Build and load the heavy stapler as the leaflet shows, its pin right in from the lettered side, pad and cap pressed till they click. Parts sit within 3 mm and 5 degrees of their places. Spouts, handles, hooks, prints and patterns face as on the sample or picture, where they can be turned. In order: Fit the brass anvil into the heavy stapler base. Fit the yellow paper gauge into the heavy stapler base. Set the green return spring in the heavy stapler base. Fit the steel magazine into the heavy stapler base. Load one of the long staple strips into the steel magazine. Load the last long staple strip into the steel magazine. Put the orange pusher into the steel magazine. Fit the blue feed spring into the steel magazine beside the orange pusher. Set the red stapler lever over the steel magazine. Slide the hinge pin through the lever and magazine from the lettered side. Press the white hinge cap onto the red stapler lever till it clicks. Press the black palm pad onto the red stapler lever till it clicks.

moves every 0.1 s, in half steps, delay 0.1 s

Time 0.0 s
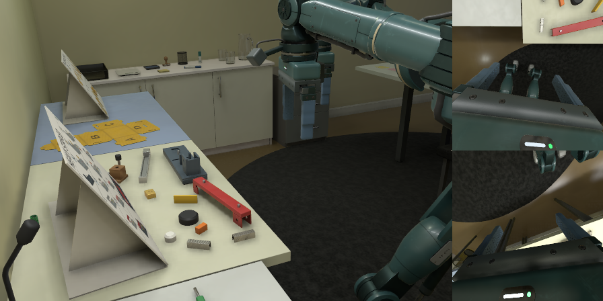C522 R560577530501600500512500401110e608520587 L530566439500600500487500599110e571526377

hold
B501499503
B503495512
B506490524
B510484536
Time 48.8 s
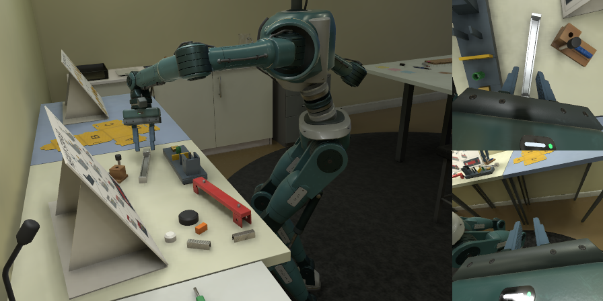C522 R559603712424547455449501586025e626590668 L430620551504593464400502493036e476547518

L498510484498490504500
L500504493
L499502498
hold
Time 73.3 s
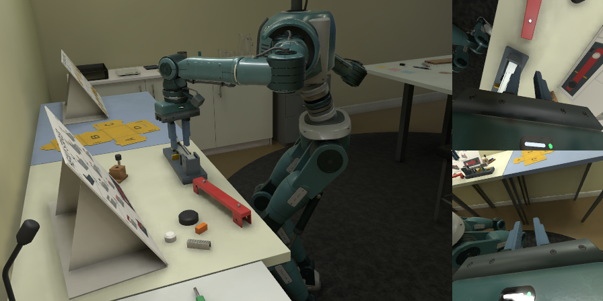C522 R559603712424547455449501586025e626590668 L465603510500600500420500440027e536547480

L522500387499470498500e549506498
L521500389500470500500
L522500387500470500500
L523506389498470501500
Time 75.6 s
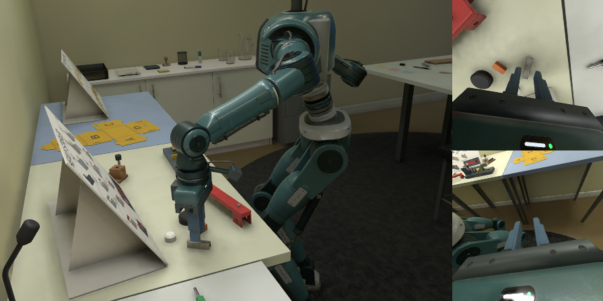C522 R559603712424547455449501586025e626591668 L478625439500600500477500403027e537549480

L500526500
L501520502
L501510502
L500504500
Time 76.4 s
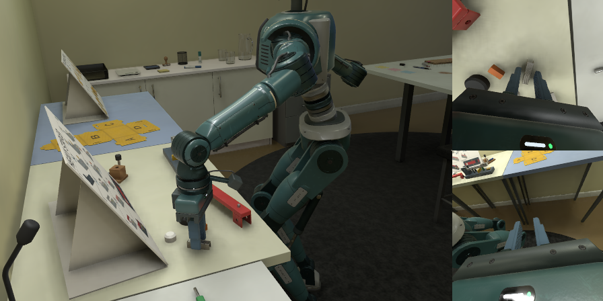C522 R559603712424547455449501586025e626591668 L478630439500600500477500403022e535549480

hold
hold
hold
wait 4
L500484500
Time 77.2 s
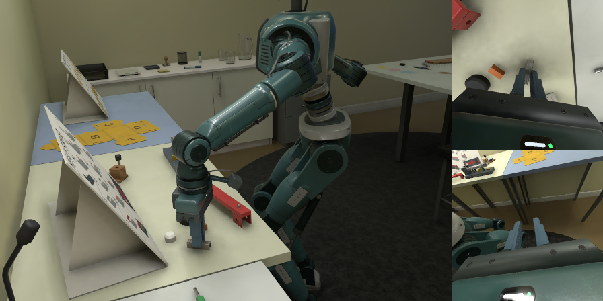C522 R559603712424547455449501586025e626591668 L478630439500600500477500403012e535549480

L498466504
L496442518500504500500
L494426538500510500500
L489418558500516500500e543498497
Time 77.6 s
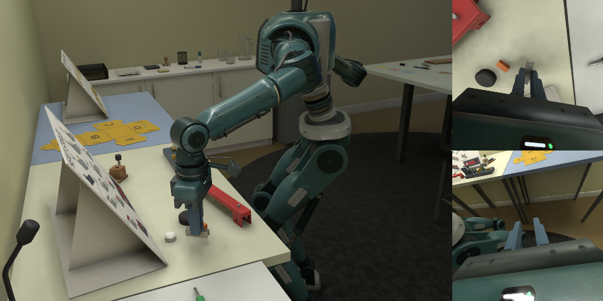C522 R559603712424547455449501586025e626591668 L478619443500600500474500404012e541548480

L486420574500520500500e539500498
L483426586500522500500e528502501
L483436593500524500500
L482452602502526499500
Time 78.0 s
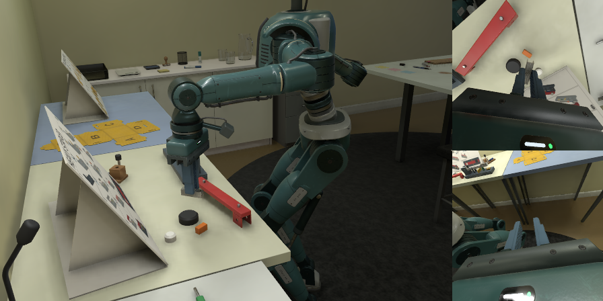C522 R559603712424547455449501586025e626591668 L475603460499600499459499409012e547548480

L480466609502526499500
L478482613502526499500
L479492614502528499500
L479500617502528499500
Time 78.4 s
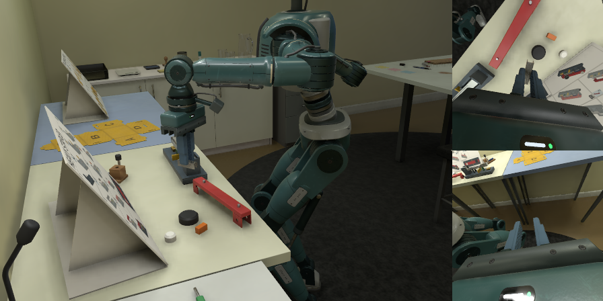C522 R559603712424547455449501586025e626591668 L471598483500600499442499419012e546547480

L479500617502528499500
L479502614503526500500
L479502614501526502500
L477502615500528500500
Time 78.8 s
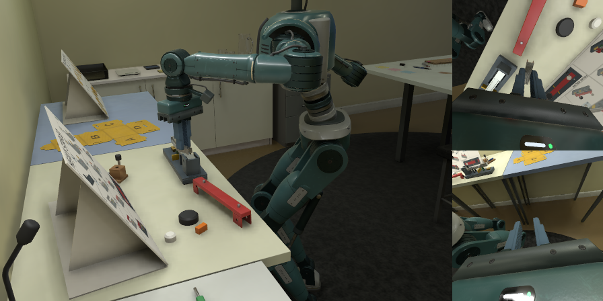C522 R559603712424547455449501586025e626591668 L467598507500600500427499431012e537547480

L477506615502528499500
L479514614502526499500
L481522613501526502500
Re498500501 L481530610501526502500e417502526
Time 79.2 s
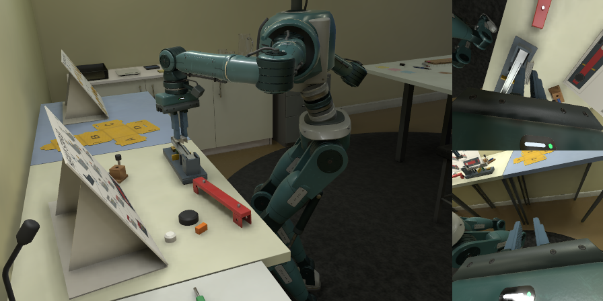C522 R559603712424547455449501586025e626591668 L462601531500600499415499447012e520548484

L482538605502526499500
L482538589500522500500
L487536573500518500500
L492526549501512502500
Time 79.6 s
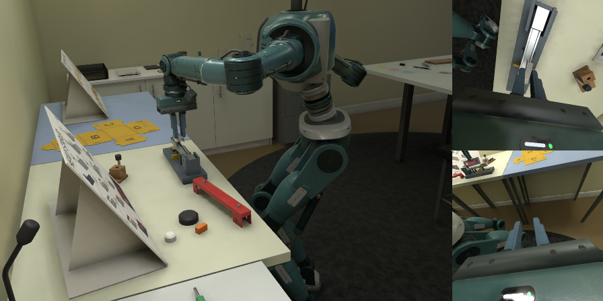C522 R559603712424547455449501586025e626591668 L459608550500600499408500462012e504550491

L494516532503508500500
L497508515
L499504506
hold
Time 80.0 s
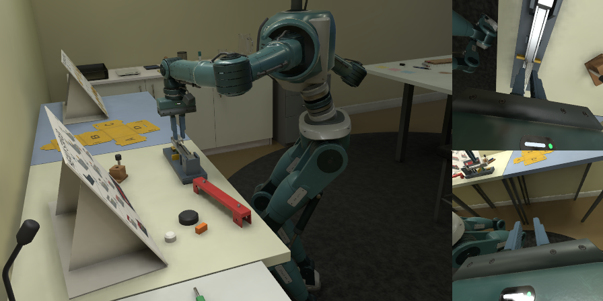C522 R559603712424547455449501586025e626591668 L458611554500600500406500465012e501551493

hold
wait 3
L502506496499502498500
L502514493
L502520493
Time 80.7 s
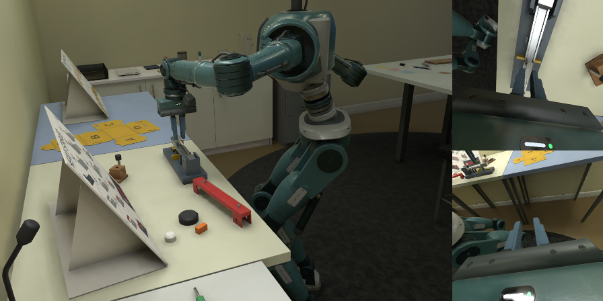C522 R559603712424547455449501586025e626591668 L459612554500600500406500466012e501551493

L500520497
L501516502
L500512503
L498508504
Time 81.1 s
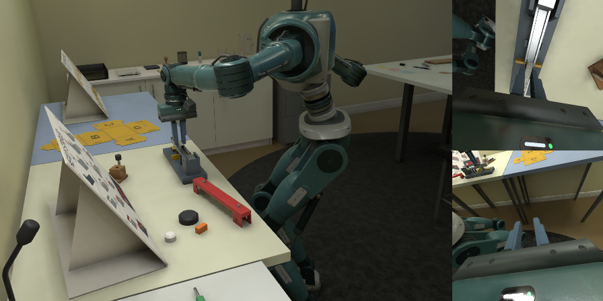C522 R559603712424547455449501586025e626591668 L459615553501600500406500466012e501552493

L496506505
L498504504
L500504503
hold
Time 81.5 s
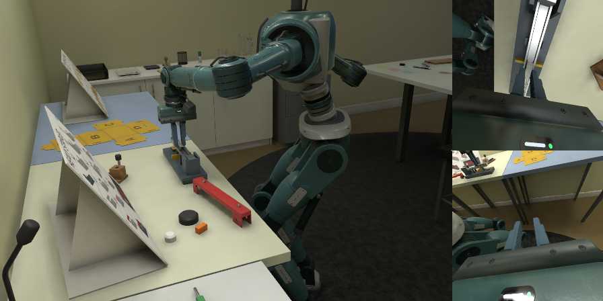C522 R559603712424547455449501586025e626591668 L458617554501600500406500466012e500553493

hold
L500502500500500500509
hold
hold
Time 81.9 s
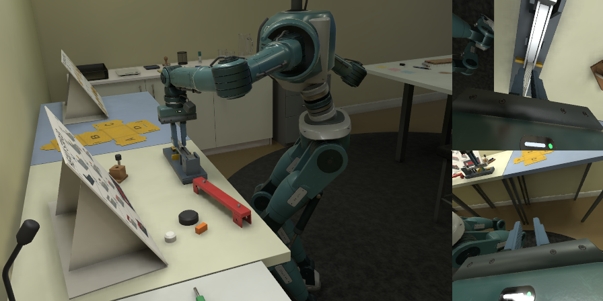C522 R559603712424547455449501586025e626591668 L458617554500600499406500466021e500553493

hold
L500490500
L500476500
L503460490500496500506
L506450475500486500500
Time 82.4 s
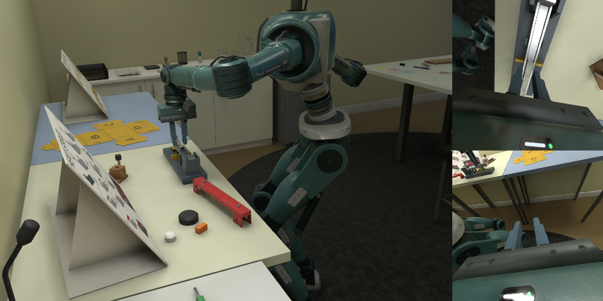C522 R559603712424547455449501586025e626591668 L458614554501600499406500466021e501551493

L508452458500476500500
L510466444500468500500
L513480435500462500500
L515486431500460500500
